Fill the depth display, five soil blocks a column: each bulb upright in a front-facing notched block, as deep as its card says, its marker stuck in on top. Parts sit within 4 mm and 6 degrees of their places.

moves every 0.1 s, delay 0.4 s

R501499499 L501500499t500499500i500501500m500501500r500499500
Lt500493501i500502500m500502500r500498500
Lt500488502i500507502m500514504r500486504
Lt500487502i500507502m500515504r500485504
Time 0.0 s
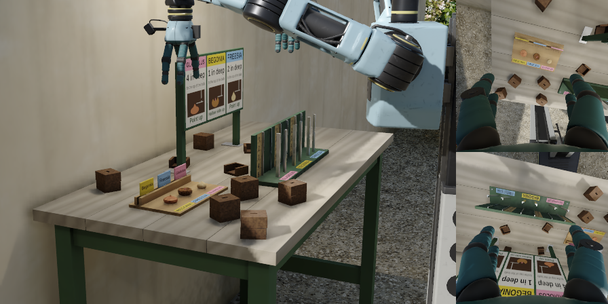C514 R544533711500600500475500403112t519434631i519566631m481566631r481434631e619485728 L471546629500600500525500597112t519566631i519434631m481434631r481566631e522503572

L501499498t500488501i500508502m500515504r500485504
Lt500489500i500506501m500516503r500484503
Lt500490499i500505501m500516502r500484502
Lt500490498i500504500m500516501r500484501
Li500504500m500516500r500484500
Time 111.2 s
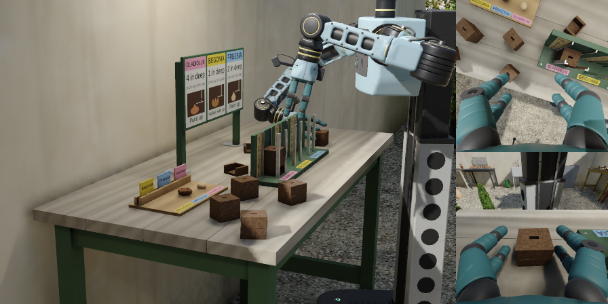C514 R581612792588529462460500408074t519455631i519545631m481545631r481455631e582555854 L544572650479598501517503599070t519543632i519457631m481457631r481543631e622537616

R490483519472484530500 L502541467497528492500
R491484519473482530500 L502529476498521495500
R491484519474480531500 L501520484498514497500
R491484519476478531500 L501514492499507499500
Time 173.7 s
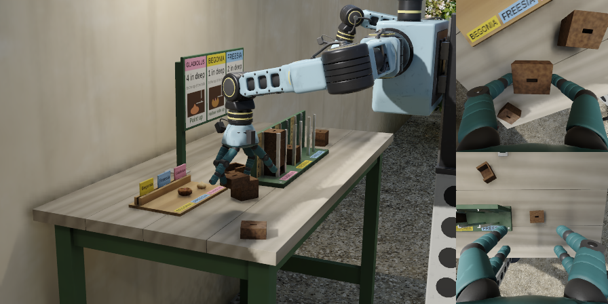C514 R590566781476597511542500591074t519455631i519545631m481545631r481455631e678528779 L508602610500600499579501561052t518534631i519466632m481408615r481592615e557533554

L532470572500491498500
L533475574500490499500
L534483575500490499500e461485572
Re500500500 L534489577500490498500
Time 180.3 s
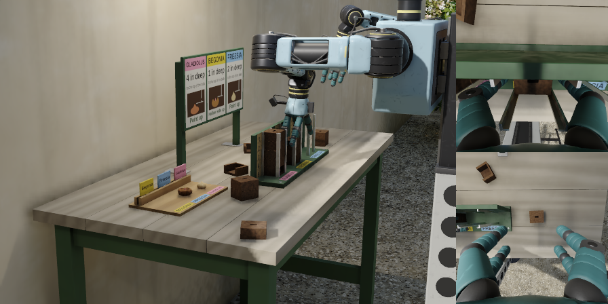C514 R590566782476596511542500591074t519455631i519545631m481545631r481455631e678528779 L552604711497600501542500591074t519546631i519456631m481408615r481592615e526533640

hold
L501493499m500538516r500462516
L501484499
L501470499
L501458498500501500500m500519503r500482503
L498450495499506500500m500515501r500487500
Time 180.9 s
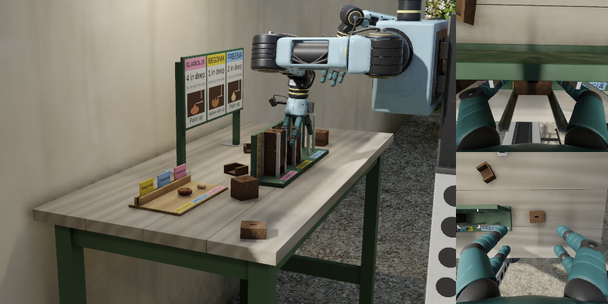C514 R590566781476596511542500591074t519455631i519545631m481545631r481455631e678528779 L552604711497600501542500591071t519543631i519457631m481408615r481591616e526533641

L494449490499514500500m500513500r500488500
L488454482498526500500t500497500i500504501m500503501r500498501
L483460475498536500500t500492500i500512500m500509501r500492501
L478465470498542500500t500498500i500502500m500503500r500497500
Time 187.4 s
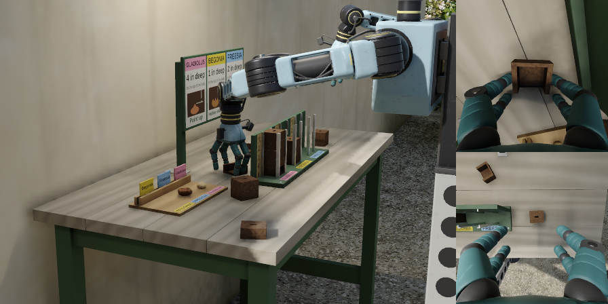C514 R590566781476597511542500591074t519455631i519545631m481545631r481455631e678529779 L502620692500600500568500427052t518533631i519466631m481457631r481543631e523545620

L484480462500461499500
L482485458500456499500
L481486457500455500500
L480486457500455500500
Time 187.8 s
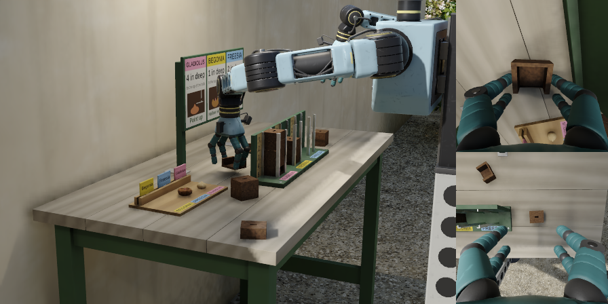C514 R590566782476597511542500591074t519455631i519545631m481545631r481455631e678529779 L501614689500600500575500433052t518533631i519466631m481457631r481543631e522541617

L481486457500455500500
L481487457500454500500
L481487457500455500500
L481488457500455500500
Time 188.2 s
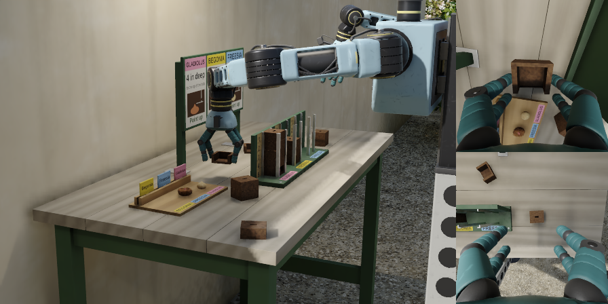C514 R590566781476596511542500591074t519455631i519545631m481545631r481455631e678529779 L494607674500600500599500484052t518533631i519466631m481457631r481543631e523538602

L481490457500455500500
L481494457500454500500
L481497458500455500500
L481500458500455500500e508497483
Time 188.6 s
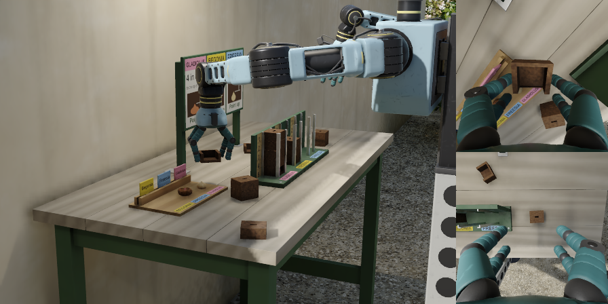C514 R590566781476596511542500591074t519455631i519545631m481545631r481455631e678529779 L488603661500600501595500532052t518533631i519466631m481457631r481543631e524536594

L481503458500455500500e506497487
L481507457500455500500
L481510457500455500500
L482512457499455500500
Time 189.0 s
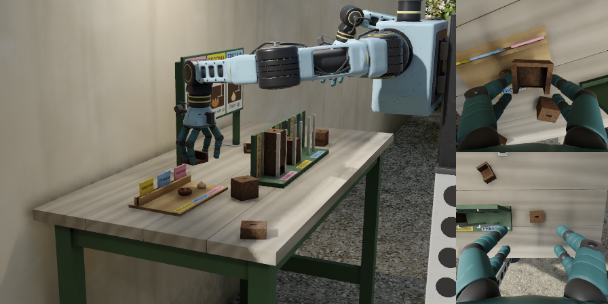C514 R590566781476596511542500591074t519455631i519545631m481545631r481455631e678529779 L481600647500600502564499577052t518533631i519466631m481457631r481543631e528536586

L481513458499455500500
L481513458499455500500
L481513458500455501500
L482513458500455501500
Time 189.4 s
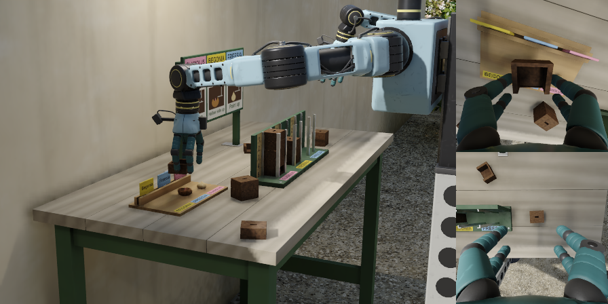C514 R590566781476596511542500591074t519455631i519545631m481545631r481455631e678528778 L474602632500600502514498599052t518533631i519466631m481457631r481543631e530535580

L482513459500455501500
L483512461499458500500
L485510466499463500500
L488508474499472501500
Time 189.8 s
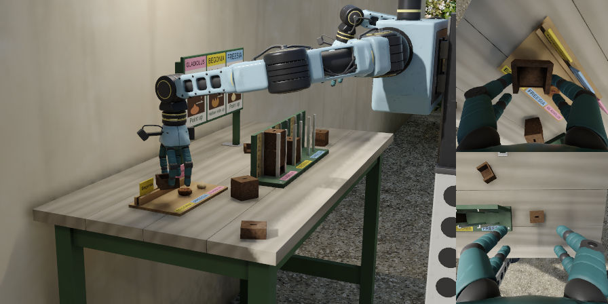C514 R590566781476596511542500591074t519455631i519545631m481545631r481455631e678528778 L467607617500600501460499592052t518533631i519466631m481457631r481543631e532537579

L492506483499481501500
L497507491
L500510496
L501510499
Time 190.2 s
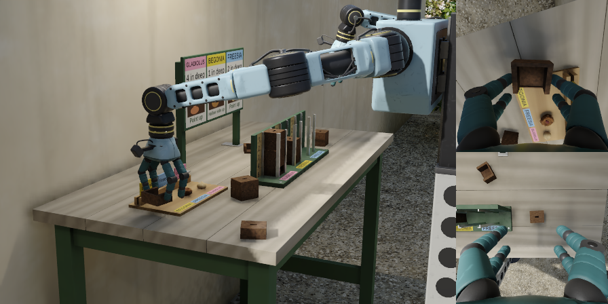C514 R590566781476596511542500591074t519455631i519545631m481545631r481455631e678528778 L460612604500600500420500560052t518533631i519466631m481457631r481543631e531539580

L501508501500500501500
L501505501
hold
hold
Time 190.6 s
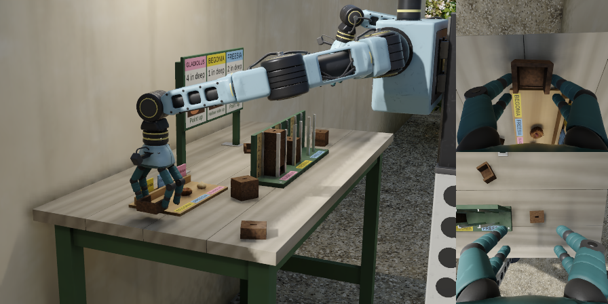C514 R590566781476596511542500591074t519455631i519545631m481545631r481455631e678528778 L458615599499600500411500546052t518533631i519466631m481457631r481543631e530541582

hold
hold
hold
hold
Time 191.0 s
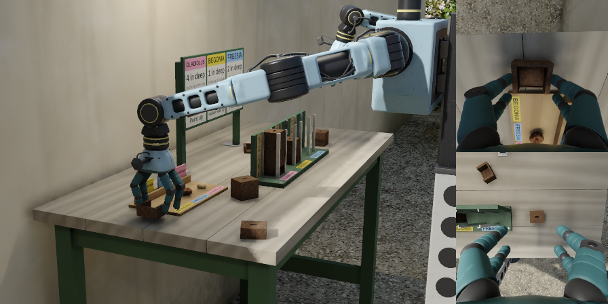C514 R590566781476596511542500591074t519455631i519545631m481545631r481455631e678528778 L458617599499600500411499546052t518533631i519466631m481457631r481543631e530541582

L501499501
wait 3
L503500503500499500500
L505501506499499500500
L506503508499499500500
L506504508499499500500
L505506507
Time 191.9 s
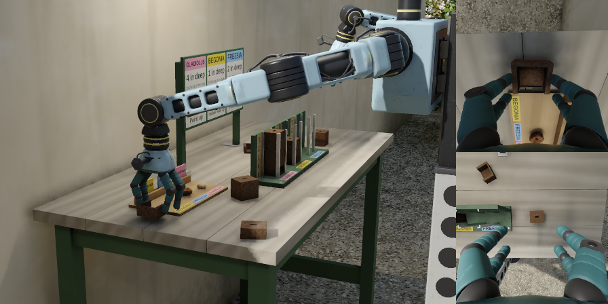C514 R590566781476596511542500591074t519455631i519545631m481545631r481455631e678528778 L458617600498600500411499546052t518533631i519466631m481457631r481543631e530541582

L504506506
L503505504
L503504503
hold
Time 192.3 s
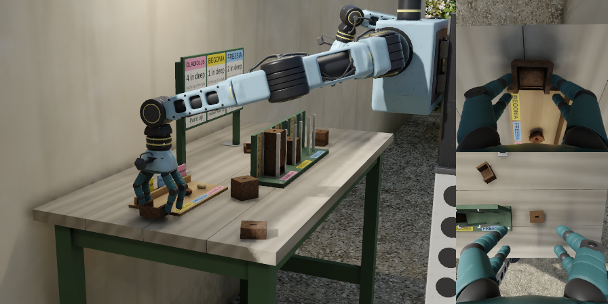C514 R590566781476596511542500591074t519455631i519545631m481545631r481455631e678528778 L459618602499600499410499544052t518533631i519466631m481457631r481543631e531541581

Lt501499500i500502500
Lt502499500i500504500m500499500
Lt503498500i500505500
Li500508500m500498501
